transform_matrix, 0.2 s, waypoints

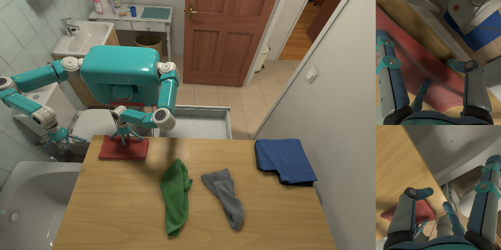R 445 -241 1000, 17 4 -98, -95 -25 -17, 31, tips 0 -22 123, 96 0 109, 0 22 123, -96 0 108. L 315 15 861, 22 0 -97, -97 0 -22, 50, tips 0 32 123, 96 0 109, 0 -32 123, -96 0 109. Base. Camera 883 376 1881, -57 2 -82, -3 100 4
right matrix: 0.249 -0.953 0.171 0.445 -0.968 -0.246 0.036 -0.241 0.008 -0.175 -0.985 1.000; gripper: 0.031; thumb: 0.000 -0.022 0.123; index: 0.096 0.000 0.109; middle: 0.000 0.022 0.123; ring: -0.096 0.000 0.108
left matrix: 0.004 -0.975 0.224 0.315 -1.000 -0.003 0.004 0.015 -0.004 -0.224 -0.975 0.861; gripper: 0.050; thumb: 0.000 0.032 0.123; index: 0.096 0.000 0.109; middle: 0.000 -0.032 0.123; ring: -0.096 0.000 0.109
base: 0.000 0.000 0.000

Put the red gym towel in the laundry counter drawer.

right gripper: 0.030
left matrix: 0.003 -0.975 0.224 0.316 -1.000 -0.002 0.004 0.015 -0.003 -0.224 -0.975 0.858
